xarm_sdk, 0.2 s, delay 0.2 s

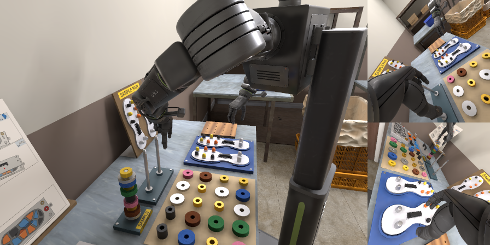R 265 -138 143, 1 -1 -100, 33 94 -1, 50, tips 13 8 104, 20 70 105, 6 71 105, -9 34 55, -18 33 49. L 263 341 238, 0 0 -100, -54 84 0, 38, tips 13 -5 104, 12 -73 105, 5 -36 63, -9 -33 55, -18 -33 50. Base. Camera -195 779 572, 61 -69 -40, -76 -65 -3
right.set_servo_cartesian([264.5, -137.5, 142.6, -179.7, 0.5, 160.8])
right.set_gripper_position(528)
right.move_thumb(12.6, 7.9, 104.3)
right.move_index(19.9, 70.4, 105.3)
right.move_middle(5.7, 70.8, 105.1)
right.move_ring(-8.7, 33.8, 54.5)
right.move_little(-17.9, 33.5, 49.2)
left.set_servo_cartesian([263.3, 341.2, 237.8, -179.9, -0.1, -147.5])
left.set_gripper_position(397)
left.move_thumb(12.6, -4.6, 104.3)
left.move_index(12.4, -73.5, 105.2)
left.move_middle(5.5, -36.2, 62.6)
left.move_ring(-8.8, -33.4, 55.2)
left.move_little(-18.3, -32.6, 49.9)
base.move(0.0, 0.0, 0.0)

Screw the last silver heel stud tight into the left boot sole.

right.set_servo_cartesian([272.8, -143.4, 152.5, -180.0, 0.3, 165.1])
right.set_gripper_position(529)
right.move_thumb(12.7, 8.0, 104.3)
right.move_index(19.9, 70.8, 105.5)
right.move_middle(5.6, 71.2, 105.1)
right.move_ring(-8.7, 33.9, 55.2)
right.move_little(-17.8, 32.5, 50.3)
left.set_servo_cartesian([263.3, 341.1, 237.8, -179.9, -0.2, -147.5])
left.set_gripper_position(395)
left.move_thumb(12.2, -3.9, 104.3)
left.move_index(12.2, -74.2, 105.3)
left.move_middle(5.5, -36.2, 62.7)
left.move_ring(-8.8, -33.4, 55.3)
left.move_little(-18.1, -32.6, 50.0)
